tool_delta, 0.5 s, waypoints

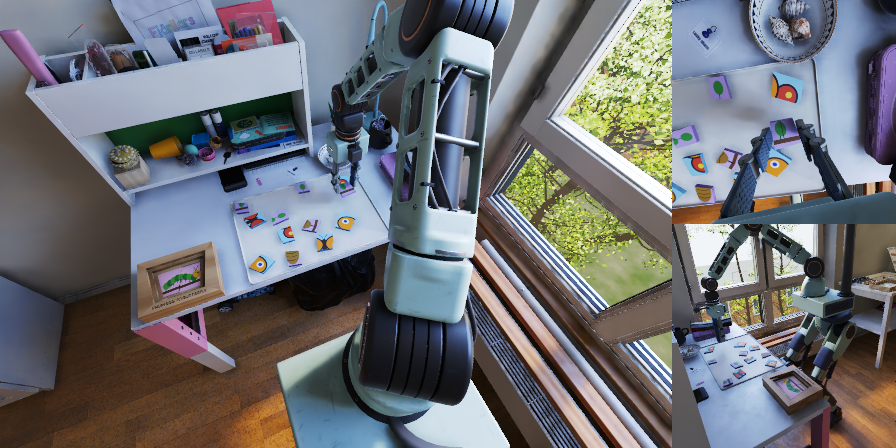R 27 656 609, -1 100 0, 88 1 47, 43. Base. Head -22 55. Camera 728, 0 82 57, 100 0 0

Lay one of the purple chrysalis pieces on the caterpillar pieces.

R489379488507495415498
